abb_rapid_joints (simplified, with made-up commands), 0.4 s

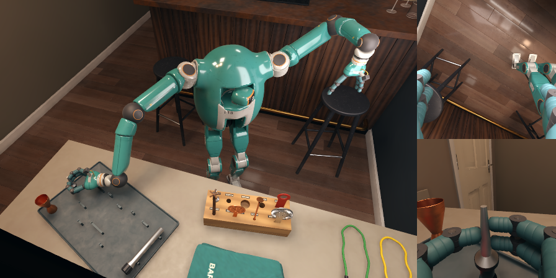R joints 74 71 -126 54 -136 78 48, 363 -835 89, -20 -98 -6, -98 20 -1, 5, tips 0 -13 129, 12 9 130, -12 10 130. L joints 68 126 -45 112 -58 100 -77, 259 479 309, 0 0 -100, 0 -100 0, 126, tips 0 75 145, 12 -74 147, -12 -74 147. Torso joints 485. Base. Camera 1059 -322 1048, -64 12 -76, 19 98 -1
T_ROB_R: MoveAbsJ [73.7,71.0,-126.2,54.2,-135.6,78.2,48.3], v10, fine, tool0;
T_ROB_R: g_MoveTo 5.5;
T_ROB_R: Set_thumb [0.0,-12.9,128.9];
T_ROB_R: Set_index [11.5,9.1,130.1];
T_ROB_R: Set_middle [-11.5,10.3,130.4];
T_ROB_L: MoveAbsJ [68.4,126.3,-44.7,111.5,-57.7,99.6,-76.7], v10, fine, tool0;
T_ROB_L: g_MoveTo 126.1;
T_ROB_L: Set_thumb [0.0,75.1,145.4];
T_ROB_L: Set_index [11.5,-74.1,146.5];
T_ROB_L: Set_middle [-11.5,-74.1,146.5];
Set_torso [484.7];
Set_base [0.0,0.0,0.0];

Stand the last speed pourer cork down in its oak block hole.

T_ROB_R: MoveAbsJ [85.1,76.0,-125.9,70.9,-137.5,89.1,46.3], v200, fine, tool0;
T_ROB_R: g_MoveTo 0.0;
T_ROB_R: Set_thumb [0.0,-9.3,126.8];
T_ROB_R: Set_index [11.5,5.8,128.5];
T_ROB_R: Set_middle [-11.5,6.3,128.4];
Set_base [0.2,-0.1,0.0];
